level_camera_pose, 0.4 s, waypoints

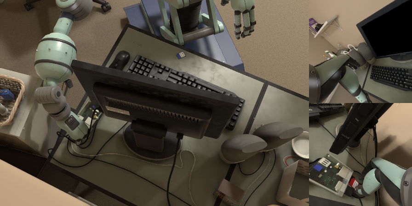R -279 1212 340, -18 98 -7, 77 10 -63, 10, tips 15 29 124, 15 64 126, 6 44 74, -10 40 66. L 210 910 604, 0 100 0, -33 0 94, 96, tips 15 12 123, 21 -106 124, 4 -106 125, -13 -107 122. Camera 1240, -2 94 35, 100 2 0
R430803335482598493577510437010t500500500i500500500m500500500r500500500 L552728401500600500467500594096t500500500i500500500m500500500r500500500

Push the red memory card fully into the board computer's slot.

R430803336481598493576510436009t500499500r500500501 L552727401500600500467500594096
